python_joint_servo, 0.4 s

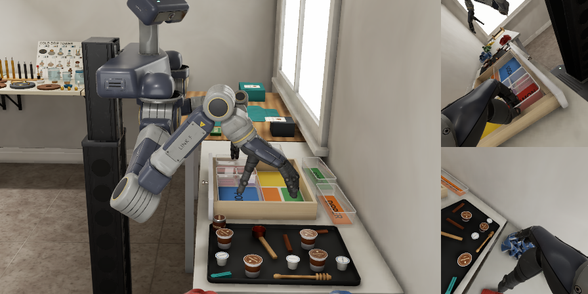R joints 94 70 -40 101 78 -104 -7, 350 -487 1069, 0 0 -100, 100 0 0, 96, tips 15 -12 123, 21 106 124, 4 106 125, -13 107 122, -28 104 102. L joints 93 58 -85 95 103 -98 -87, 324 314 858, -2 -12 -99, 4 99 -12, 0, tips 15 -41 124, 23 -55 126, 6 -54 125, -10 -43 56, -22 -42 51. Torso joints 541. Base. Camera 211 -1525 1531, 3 94 -33, 100 -2 2
right.servo_j([1.641, 1.217, -0.706, 1.765, 1.369, -1.808, -0.126])
right.gripper.move(0.096)
right.move_thumb(0.015, -0.012, 0.123)
right.move_index(0.021, 0.106, 0.124)
right.move_middle(0.004, 0.106, 0.125)
right.move_ring(-0.013, 0.107, 0.122)
right.move_little(-0.028, 0.104, 0.102)
left.servo_j([1.615, 1.020, -1.482, 1.657, 1.802, -1.707, -1.521])
left.gripper.move(0.000)
left.move_thumb(0.015, -0.041, 0.124)
left.move_index(0.023, -0.055, 0.126)
left.move_middle(0.006, -0.054, 0.125)
left.move_ring(-0.010, -0.043, 0.056)
left.move_little(-0.022, -0.042, 0.051)
torso.move(0.541)
base.move(0.000, 0.000, 0.000)

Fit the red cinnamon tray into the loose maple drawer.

left.servo_j([1.617, 1.020, -1.483, 1.656, 1.801, -1.709, -1.523])
left.gripper.move(0.014)
left.move_thumb(0.015, -0.031, 0.123)
left.move_index(0.023, -0.064, 0.125)
left.move_middle(0.006, -0.063, 0.125)
left.move_ring(-0.010, -0.042, 0.058)
left.move_little(-0.021, -0.041, 0.052)
